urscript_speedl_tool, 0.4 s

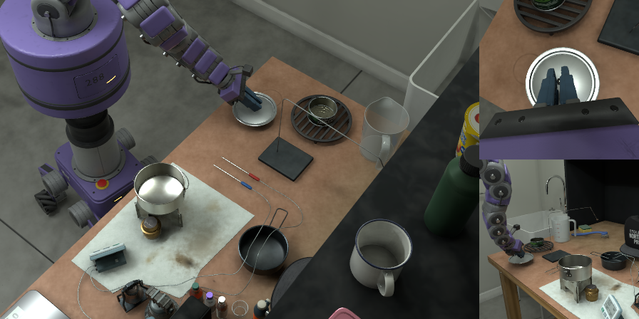R 72 1400 1219, 68 73 -6, -9 0 -100, 10. Base. Camera 2306, 1 81 59, 100 -2 0

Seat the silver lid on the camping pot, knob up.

speedl(in_tool([0.064, 0.151, -0.149, -0.28, 0.00, 0.28]), a=5)
rq_move(254)
set_base([0.000, 0.000, 0.000])
